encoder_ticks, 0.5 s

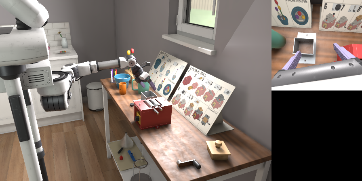R joints -78 90 84 89 95 63 -27, 832 299 144, 55 -3 -84, 20 -97 17, 110. Torso joints 674. Base. Camera 221 -988 716, 34 86 -39, 93 -38 -1
1166,3069,3007,3062,3132,2764,1742,110,674,0,0,2048

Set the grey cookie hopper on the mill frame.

1146,3015,3005,2992,3144,2660,2025,110,674,0,0,2048
